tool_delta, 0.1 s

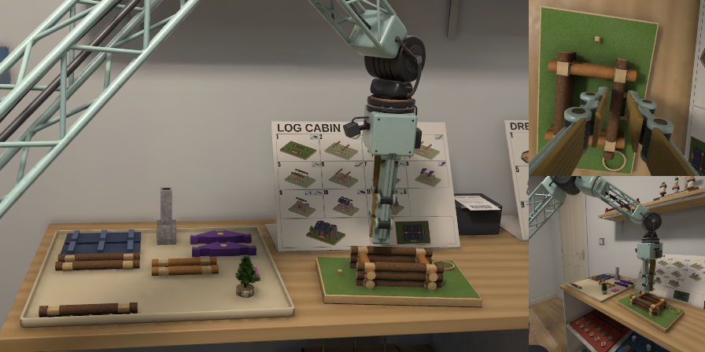R 244 434 1281, 0 100 2, -1 -2 100, 26. Base. Camera 1355, 1 25 97, 100 -3 0

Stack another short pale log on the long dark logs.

R552496493501501498500 B500500500
